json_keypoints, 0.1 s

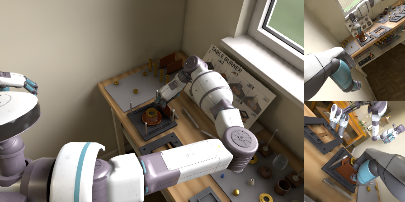R 635 -430 90, 21 23 -95, -55 83 8, 0, tips 22 49 153, 33 66 155, 9 66 154. L 501 170 257, 1 0 -100, -49 87 0, 58, tips 21 -19 153, 30 -97 154, 6 -97 155. Base. Camera -247 -382 1100, 66 1 -75, 1 -100 0
{"right": {"points": [610.5, -457.4, 204.6, 640.6, -438.2, 89.6, 629.6, -421.6, 91.2], "thumb": [21.7, 48.6, 152.5], "index": [33.2, 65.7, 154.5], "middle": [9.4, 66.1, 153.8]}, "left": {"points": [500.7, 170.1, 376.9, 482.1, 203.6, 256.8, 520.5, 136.0, 257.1], "thumb": [21.4, -18.9, 152.8], "index": [29.7, -96.8, 154.4], "middle": [6.0, -97.2, 154.6]}, "base": [0.0, 0.0, 0.000]}

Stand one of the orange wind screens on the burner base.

{"right": {"points": [604.8, -462.5, 199.1, 638.9, -440.8, 85.7, 627.9, -424.2, 87.3], "thumb": [25.8, 77.1, 140.1], "index": [29.8, 50.3, 147.7], "middle": [7.9, 53.4, 147.1]}, "left": {"points": [500.4, 169.9, 377.2, 481.9, 203.5, 257.1, 520.3, 135.9, 257.4], "thumb": [21.6, -18.6, 152.8], "index": [29.7, -96.4, 154.6], "middle": [6.0, -96.9, 154.1]}}
